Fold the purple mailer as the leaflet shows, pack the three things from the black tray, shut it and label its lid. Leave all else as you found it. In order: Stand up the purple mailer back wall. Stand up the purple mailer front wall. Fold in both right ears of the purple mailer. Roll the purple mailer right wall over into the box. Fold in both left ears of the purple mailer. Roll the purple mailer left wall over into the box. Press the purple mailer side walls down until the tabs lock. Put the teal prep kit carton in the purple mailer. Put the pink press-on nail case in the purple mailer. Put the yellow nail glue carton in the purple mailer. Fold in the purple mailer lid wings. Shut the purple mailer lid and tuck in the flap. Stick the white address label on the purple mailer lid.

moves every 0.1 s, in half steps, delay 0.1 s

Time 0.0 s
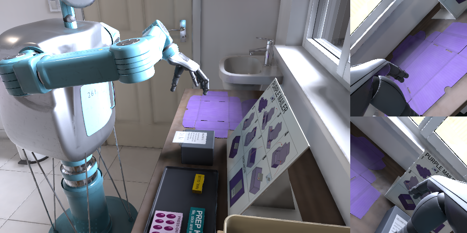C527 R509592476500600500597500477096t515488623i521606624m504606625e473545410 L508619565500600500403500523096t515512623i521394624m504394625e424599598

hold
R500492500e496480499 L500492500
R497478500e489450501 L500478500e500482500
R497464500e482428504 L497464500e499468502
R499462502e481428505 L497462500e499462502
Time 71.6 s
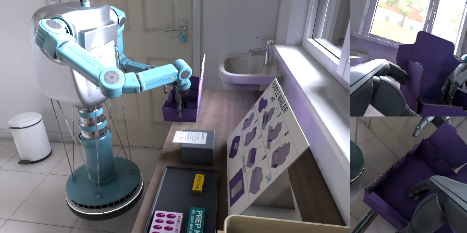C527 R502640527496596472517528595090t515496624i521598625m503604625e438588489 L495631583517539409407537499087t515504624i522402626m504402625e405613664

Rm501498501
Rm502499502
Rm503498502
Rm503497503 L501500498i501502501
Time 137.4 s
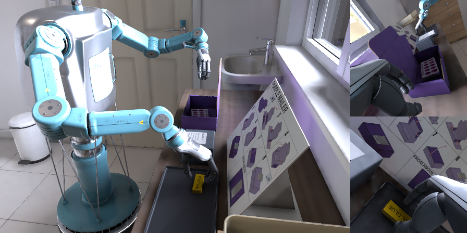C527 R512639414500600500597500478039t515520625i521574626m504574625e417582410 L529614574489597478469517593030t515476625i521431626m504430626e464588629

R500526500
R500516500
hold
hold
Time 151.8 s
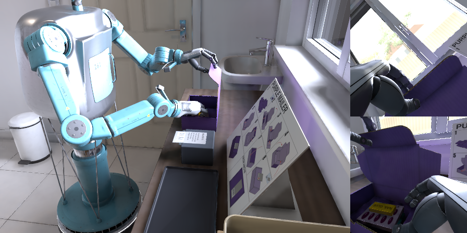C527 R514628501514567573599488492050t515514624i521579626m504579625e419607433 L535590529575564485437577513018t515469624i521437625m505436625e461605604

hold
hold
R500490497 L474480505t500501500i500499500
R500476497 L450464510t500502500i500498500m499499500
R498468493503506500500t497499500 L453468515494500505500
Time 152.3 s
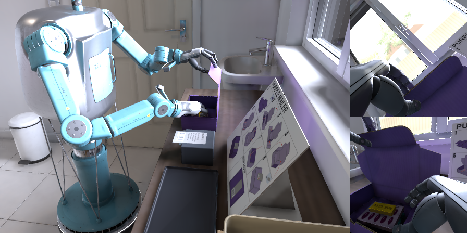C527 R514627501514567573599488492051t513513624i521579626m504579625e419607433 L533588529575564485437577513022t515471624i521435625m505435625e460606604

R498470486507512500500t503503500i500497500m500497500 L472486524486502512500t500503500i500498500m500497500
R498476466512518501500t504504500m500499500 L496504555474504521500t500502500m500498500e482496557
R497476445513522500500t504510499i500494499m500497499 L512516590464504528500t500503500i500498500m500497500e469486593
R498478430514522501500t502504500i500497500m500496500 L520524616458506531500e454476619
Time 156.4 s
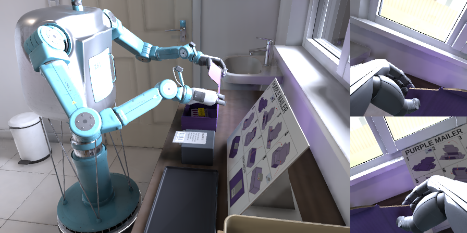C527 R535606487551546573581500442019t515530624i521563625m504565625e428601432 L549606558522546414403500475014t516466623i521438625m504436625e454596633

Rt500502501i500497501m500496501 Lt500504502i500499501m500500501
Rt500500502m500497501 Lt500499501i500502501m500504501
Rt500503500i500495500m500495500 Li500502501
Rt500505500i500493500m500494500 Lt500496500i500505500m500505500
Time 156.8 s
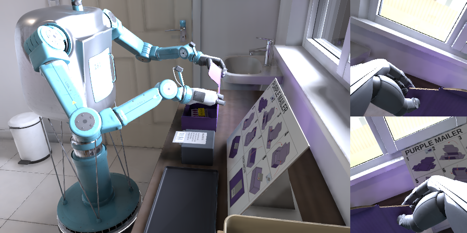C527 R535606487551546573582500442012t515533625i521559626m504561626e428601432 L549606559522546414403500475013t515467624i521439626m504439626e454596633

Rt500505500i500494500m500495500 Lt500496500i500506500m500506500
Rt500504500i500494500m500495500 Lt500496500i500506500m500506500
Rt500501499i500497499m500499499 Lt500496500i500506499m500506499
Rt500509497i499493497m500497498 Lt500498499i500503499m500502499
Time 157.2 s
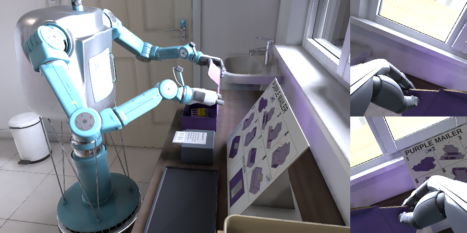C527 R535606487551546573582500442003t515536625i521553626m504555626e428601432 L549606559522546414403500475003t516463624i521446626m504444626e454596633

Rt502518493i499489495m500495497 Lt501490496i499506497m500504497
Rt503524490i499486493m500493496 Lt502481492i499511495m500507496
Lt502478491i499513494m501508496
Rm501493497 Lm501508496
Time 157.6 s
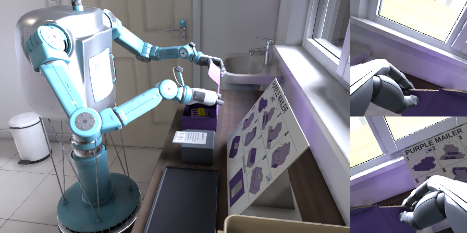C527 R535606487551546573582500442000t516539624i524550625m504555624e428601432 L548606558522546414403500475000t515461623i521448625m504445625e454596633

Ri495487494
hold
hold
R497500500500512500500 L498502499500488500500
R495502504500524500500 L494502498500476500500
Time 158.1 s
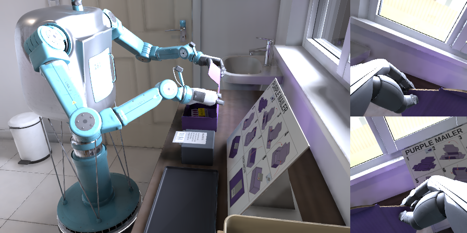C527 R535606487551546573582500442000t516539624i524550625m504555625e428601432 L548606558522546414403500475000t515460623i522448625m505445625e454596633

R491502506501530498500e488536546 L490502500500470500500
R491502506498530499500 L490502500500470500500
R488502506500530500500 L488502499500470500500
R486502509500530500500 L484502498500470500500
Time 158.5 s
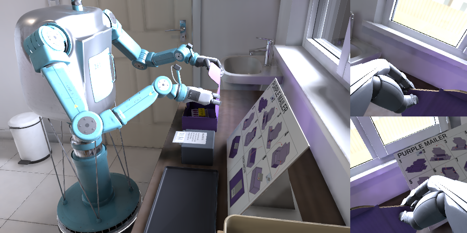C527 R534606487564546562569500428000t515539624i524550625m504555625e426607441 L547606558538546419410500457000t515460623i522448625m505445625e448605625

R480502513500530500500 L478502496500470500500
R478502516500530500500 L473502492500470500500
R479502521500528500500t504521491i496486493m500491495e500514546 L471502488500472500500t504480492m500511495
R479502527500526500500e510504533 L472502481500474500500
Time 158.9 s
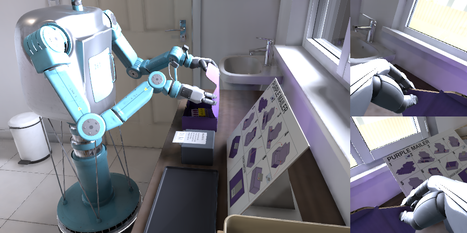C527 R531607488576546546552500415000t515539623i524550625m504556626e424613452 L544607558555545430421500439000t515460623i522448625m505444626e441614614

R482500534500524500500e520498530 L474500475500476500500e481520443
R488500539500522500500t504520492i494485493e524496534 L476500469500478500500e489512451
R494500541500518500500e522496540 L481500465500482500500e499508459
R500500540500514500500e519498545 L486500462500486500500i498514494m500507497e505504464
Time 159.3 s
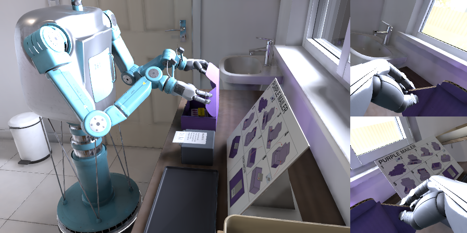C527 R527607493583546531535500406000t516540623i526551625m504554624e427613459 L539607556567546441434500425000t516460624i522448625m504447625e437619603

R502500540500512500500t503521491i494483491m501494497 L490500460500488500500t502480491m500504498e513500470
R504500538500510500500 L492500461500490500500e517496478
R504500528i495482491m500497499 L495500471500496500500e513496487
R504502518500500500500i498483492m500498500 Le506498495
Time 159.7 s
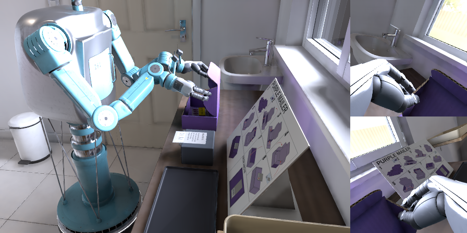C527 R527606499587545521523500403000t517539624i522553626m505551623e430613468 L537606550574545450444500417000t518461624i520447625m504448624e438619596

Lt500479491
hold
Ri502484493
hold
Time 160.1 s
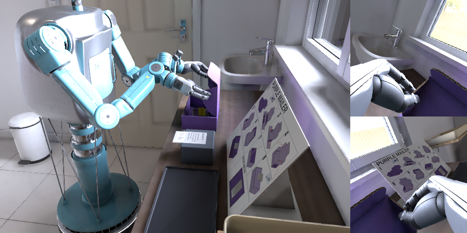C527 R527606500587545519521500402000t516539624i517553625m505552624e431613470 L536606550575545452445501416000t518461624i520446625m504448624e439619596

R499504512 L494504488t499480491m501504498e500498510
R487508523500492500500t498521491i494480491 L480514493498510499500e490500533
R478516531498490499500 L467522497497512498500e474504543
R474522531498490499500 L461530498498510499500
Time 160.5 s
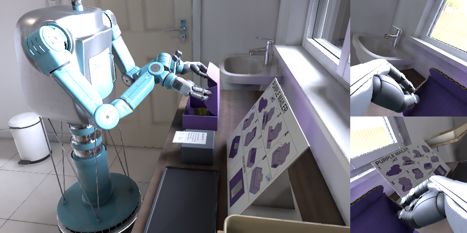C527 R526607500587545519521500402000t521539624i526554626m505552624e430613470 L535607550575545451445501417000t517461624i520445626m504447625e438619598

R472524527500490497500 L462536494498508499500
R473528522 L466542492498502499500t498480491
R474532521500490497500 L468546493498498499500e460508502
R477534517500488497500 L470552493500492500500e471506498
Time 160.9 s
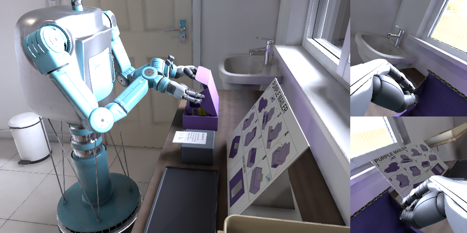C527 R520612503588543520523499403000t518539624i524556627m505552624e424616469 L528612552576541450445502417000t517460624i520444626m504446625e429621603

R478536516498486499500 L475554493500486500500e477506490
R482536514498486499500 L482554494497482500500e488504486
R484538511500484500500 L486550495497484500500e497500490
R485540506500484500500 L492532494499492502500e504500495
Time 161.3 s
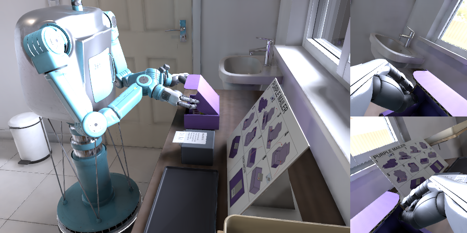C527 R515618504588541524527497404000t516539624i524555626m505553625e418618466 L522621553583539460456502410000t517459623i520444626m505448624e424622601

R488536503498484499500 Lt497482492i499520491m500503499
R494524505i495478490
Li498517493
hold
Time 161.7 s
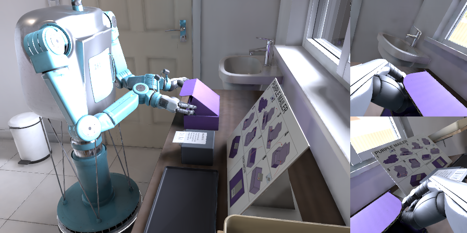C527 R512624503587539529533495406000t517539624i524555626m505553624e414619461 L521624554585538464461501408000t518460623i525446626m504448624e424622601

Ri498479491m500498499
Li498519492
hold
Rt501511496i501489496m500499499
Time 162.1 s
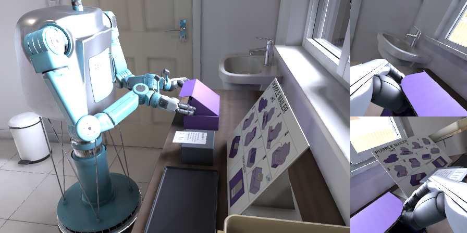C527 R512624504587539529534495406000t517539624i518554626m505553624e414619461 L521625554585539464460501408000t515460623i520445626m504448625e424622601

Rt501500500i501500500m500499500 Lt500481492i502519491
Rt500499500i501501500m500501500
Rt500498500i501502500m500502500
Rt499498500m500503500
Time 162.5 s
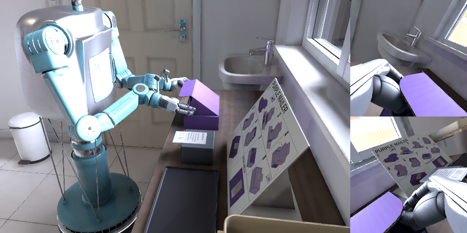C527 R512625504587540530534496406003t517537624i519556627m505553625e414619461 L521624554585539464460501408000t514460623i517446625m504448625e424622601

Rt499497500i501501499m500503500
Rt499495500i501508499m500506500
Rt499496500i501507498m500506501
Ri501505498
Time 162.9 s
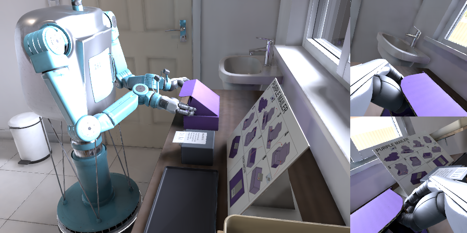C527 R512625504586540531536496407010t517534624i520561626m505557624e414619460 L521624554585538464460501408000t514460623i518446625m504448625e424622601

Rt499499500 Lm500502499
R490498500i501499499m499501500
R469494501i500497501
R452490494500496500500t500499500i500498500m499501500e471502473
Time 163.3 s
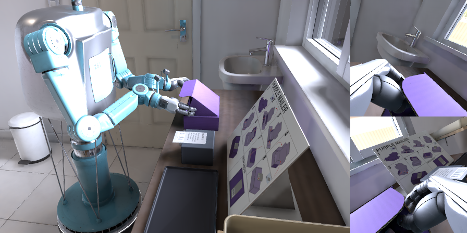C527 R511625504586540531536496407018t516532624i521566624m504563625e414619460 L521624553585539463460501408000t514460623i518447625m504448625e424622601

R447492480499488504500i500498500
R456492462496480509500t500497500i500500501m500503500
R466492449492470514500i500501501
R485476448488464519500t500494500i500505500m501506500e500454392
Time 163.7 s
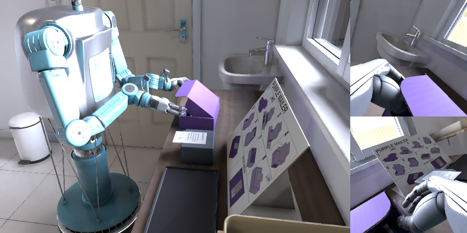C527 R501623501582544538543496410019t515530624i521564625m503564625e407619450 L521624553585539463459501409000t513460623i518447625m504447625e424622601

R506456456483462525500t500493500i500506500m501506500e535440401
R520440470481462528500t500496500i500504500m500504500e562432419
R525434481481460528500t500493500i500507500m500507500
R528438493481460528500t500496500i500504500m500503500
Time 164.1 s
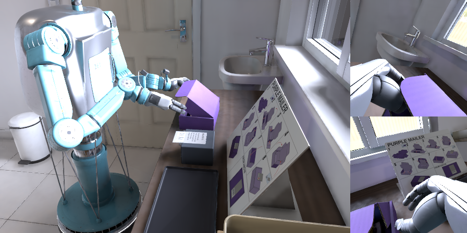C527 R500616492561561551566496425031t515524624i521570626m504570625e412607430 L521624553584539463459501409000t513460623i518447625m504447625e424622601

R528444509480460530500t500491500i500508500m500508500
R528452526480462530500t500497500i500503500m500502500
R531456542481462528500t500493500i500507500m500507500
R533466553481462528500t500497500i500503500m500503500
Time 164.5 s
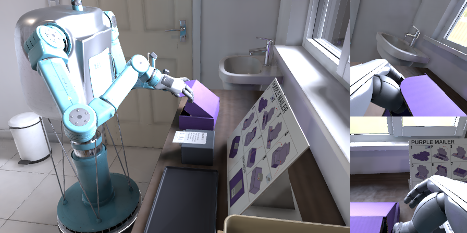C527 R505604494531578554585503447045t515517624i521577626m504577625e429593425 L521624553584539463459501409000t513460623i518447625m504447625e424622601

R537480561482462527500t500492500i500507500m500508500
R539498570483464525500t500497500i500503500m500503500
R544512584483468522500t500493500i500507500m500507500
R540522589485474519500t500497500i500503500m500503500e564466587
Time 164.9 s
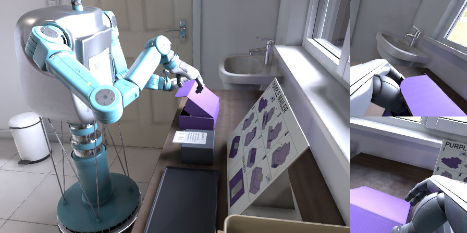C527 R511600506500588547594515471057t515511624i521583626m504583625e448584436 L521624553584539463459501409000t513460623i518447625m504447625e424622601

R530526583489480514500t500492500i500508500m500507500
R520528573493486510500t500488500i500511500m500511500
R513530565495490506500t500486500i500511500m500514500
R506524548498494503500i500509500
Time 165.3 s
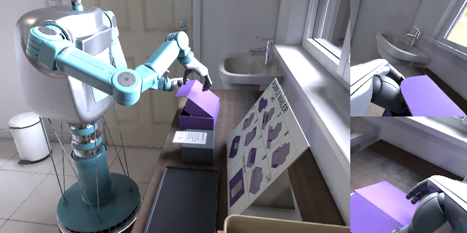C527 R517605523482591538596525485074t515503625i521592626m504591626e459578453 L521624553584539463459501409000t513460623i518447625m504447625e424622601

R503512522
hold
hold
hold
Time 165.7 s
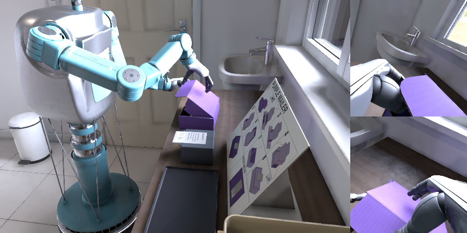C527 R518608529480591536596526487093t515493624i522601626m504601626e460578459 L521624553584539463459501409000t513460623i518447625m504447625e424622601

R490504487500512500500
R478510476500520500500t500505501i499497501m500498500 Lt502481492m500502500
R479518481501516498500t500501500i500499500
R489520494t500503500i500497500m500495500
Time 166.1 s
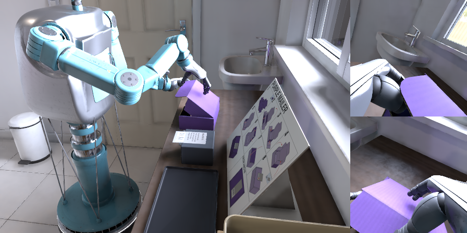C527 R515610527484591538594526479090t515495625i521600626m504600625e459580457 L521624553584539463459501409000t513460623i518447625m504446625e424622601

R494514501498500499500t500502499i500500499m500495500
Rt500503500
R500502500i500505498
Rt500501500i500505498
Rt500502500i500508498m500499500 Lm500503498
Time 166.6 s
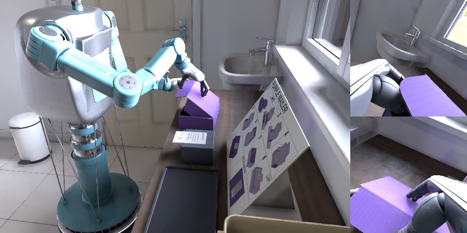C527 R514612526485591538594525478083t515498625i521595627m504597625e457582456 L521624553584539463459501409000t513460623i518447625m504446626e424622601

Rt500509501i500502499m500497500
Rt501517501i500495501m500494500 Lt501488495i502512495m500502499
Rt501520500i500490502m500492500 Lt500498499i501502499m500500501
Ri500492502m500492500 Lt500501500i499499500m500499501
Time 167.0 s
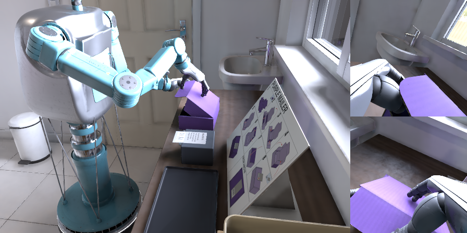C527 R515612526485591538594525478077t515505625i521596627m504596625e457582456 L521625553584539463459501409000t513460623i518447625m504446625e424622601

Rt500508500i500496500m500494500 Lt500501500i499499500m500498500
Rt499501500i500500499m500497500 Lt500502500i499498500m500498500
Rt499497500i500503498m500499500 Lt500502500i499498500m500497500
Rt499494499i500505498 Lt501507501i500493500m500493500
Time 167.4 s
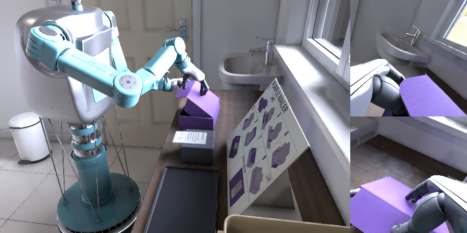C527 R515611526485591538594525478064t516512626i521588628m504592625e457582456 L521625553584539462459501409003t513462623i518445625m504444626e424622601

Rt499493500i500505499m500501501 Lt502508500i502494500
Rt499494499m500502500 Lt502509500
Rt499495499i500502499 Lt502507500i503498500
Ri500501500 L493498502
